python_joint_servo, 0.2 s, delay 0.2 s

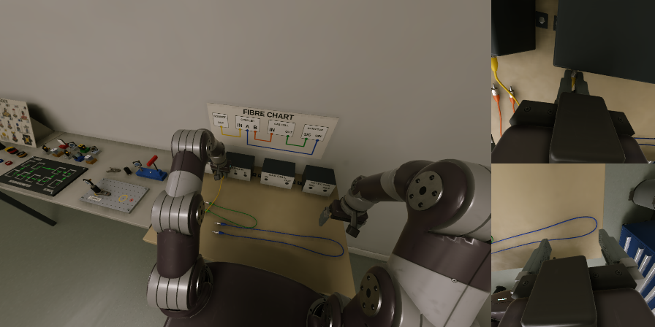R joints 10 10 14 121 0 35 -11, 362 -244 1014, 0 0 -100, 0 -100 0, 94. L joints 10 42 13 84 4 30 -13, 560 271 934, 20 0 -98, 0 -100 0, 11. Torso joints 728. Base. Camera 20 19 1607, 69 17 -71, 24 -97 0
right.servo_j([0.182, 0.167, 0.252, 2.111, 0.004, 0.614, -0.186])
right.gripper.move(0.094)
left.servo_j([0.176, 0.729, 0.228, 1.460, 0.064, 0.523, -0.231])
left.gripper.move(0.011)
torso.move(0.728)
base.move(0.000, 0.000, 0.000)

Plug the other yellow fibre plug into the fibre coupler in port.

right.servo_j([0.181, 0.171, 0.251, 2.106, 0.004, 0.616, -0.184])
left.servo_j([0.170, 0.763, 0.213, 1.414, 0.056, 0.537, -0.218])
left.gripper.move(0.000)
